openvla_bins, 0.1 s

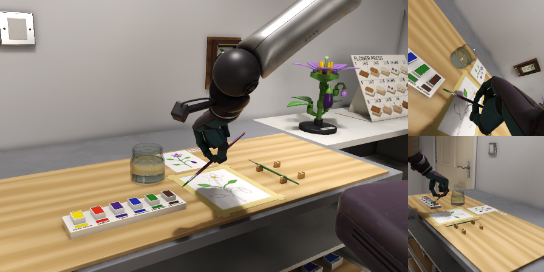R 23 53 774, 20 88 43, -51 -28 81, 0, tips 17 37 106, 19 53 109, 7 44 65, -10 42 58, -21 40 53. Base. Camera 359, 4 -96 -28

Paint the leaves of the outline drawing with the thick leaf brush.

143 128 136 128 128 129 1 128 128 128 128 128 128 128 128 128 128 128 128 128 128 128 128 128 128
